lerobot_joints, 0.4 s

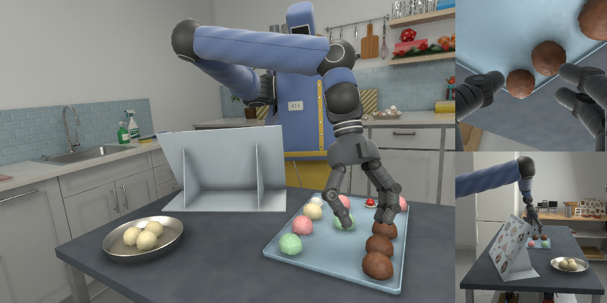R joints 109 15 -110 98 -63 -2 65, 836 91 90, 33 12 -94, -34 94 0, 59, tips 0 -41 176, 15 40 178, -15 40 178. Torso joints 627. Camera 1425 -33 371, -94 -26 -20, -25 96 -9
{"j1.pos": 109.5, "j2.pos": 14.7, "j3.pos": -110.3, "j4.pos": 98.5, "j5.pos": -63.2, "j6.pos": -2.1, "j7.pos": 64.5, "grip.pos": 39, "thumb_x.pos": 0.0, "thumb_y.pos": -41.3, "thumb_z.pos": 176.4, "index_x.pos": 15.2, "index_y.pos": 40.0, "index_z.pos": 178.4, "middle_x.pos": -15.2, "middle_y.pos": 39.9, "middle_z.pos": 178.0, "t1.pos": 627.1}

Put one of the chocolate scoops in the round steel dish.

{"j1.pos": 108.2, "j2.pos": 12.5, "j3.pos": -110.2, "j4.pos": 96.9, "j5.pos": -62.7, "j6.pos": -3.1, "j7.pos": 64.8, "grip.pos": 39, "thumb_x.pos": 0.0, "thumb_y.pos": -41.1, "thumb_z.pos": 176.5, "index_x.pos": 15.2, "index_y.pos": 40.3, "index_z.pos": 178.4, "middle_x.pos": -15.2, "middle_y.pos": 39.6, "middle_z.pos": 178.0, "t1.pos": 626.8}
